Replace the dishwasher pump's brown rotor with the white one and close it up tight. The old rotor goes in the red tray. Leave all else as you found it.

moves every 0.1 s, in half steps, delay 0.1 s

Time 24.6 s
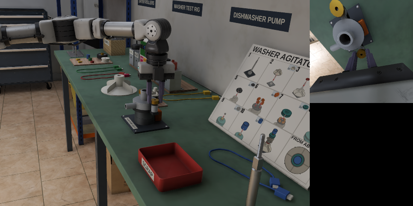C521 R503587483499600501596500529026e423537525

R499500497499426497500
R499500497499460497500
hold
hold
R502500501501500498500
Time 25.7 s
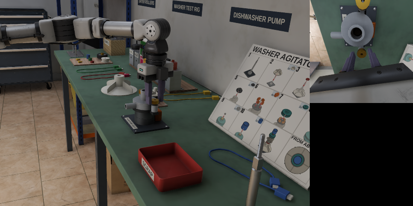C521 R503587483500600500585500553038e423536526

R500500500502614501500
R500500500502614501500
R500500500500614500500
R500500500499614502500
R500500500502614501500
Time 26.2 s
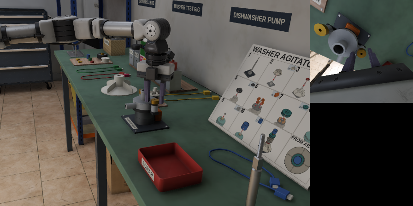C521 R503587483500600500590500455038e423537525

R500500500502614501500
R500500500500614500500
R500500500499612502500
R500500500502612501500e500508500
R500500500502614501500
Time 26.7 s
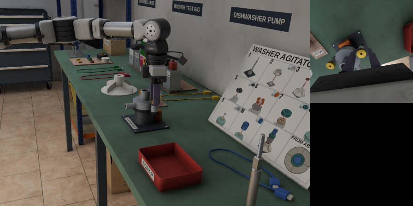C521 R503587483500600500510500400038e423537526

R500500500500614500500
R500500500499614502500
R500500500501614503500
R500500500502614501500
R500500500500614500500
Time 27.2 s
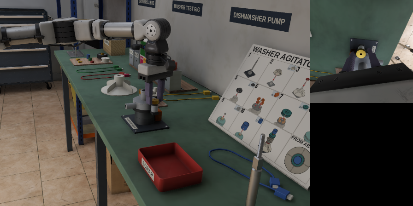C521 R503587483500600500420500440038e423538525

R500500500500614500500
R500500500502612501500
R500500500502612501500
R500500500501614503500
R500500500501614503500
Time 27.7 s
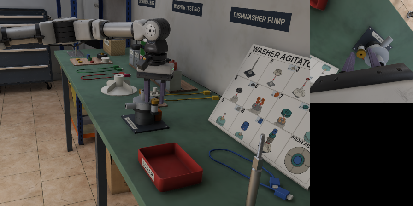C521 R503587483500600500407500536038e423538526

R500502500500614500500
R500500500500614500500
R500500500502614501500
R500500500502614501500
R500500500501608503462
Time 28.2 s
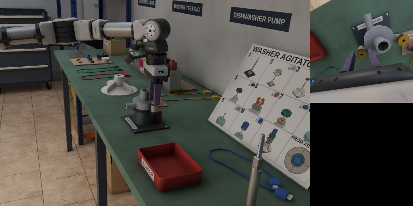C521 R503587483500600500482500598038e423538526

R500500500499574502500
R500500500500538500500
R500500500500514500500
hold
hold
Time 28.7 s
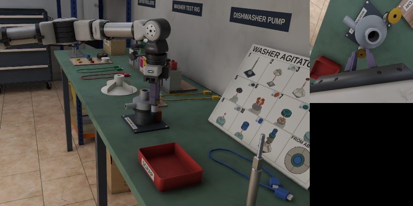C521 R503587483500600500528500596026e423538525

hold
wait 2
R501500498500456500500
R501500498501410498500e500508500
R501498498499388497500
R500498500499388497500
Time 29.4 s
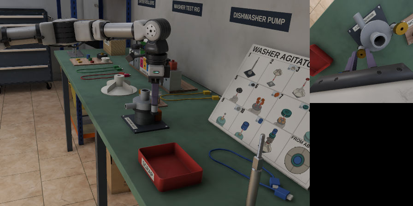C521 R503587483500600500489500599026e424539525

R500498500499388497500
R500498500499388497500
R500498500499386497500
R500498500499386497500
R500496500499388497500
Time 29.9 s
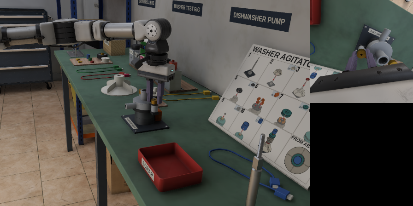C521 R503587483499600500410499543026e424539525

R498496499499388497500
R498496499500388496500
R497496501500388496500
R497494501502388496500
R497492501501394498500
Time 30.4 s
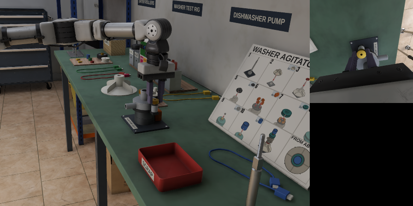C521 R503587483499600500415499447026e424538525

R497492501501424498500
R497492501501460498500
hold
hold
R496492498503500499500
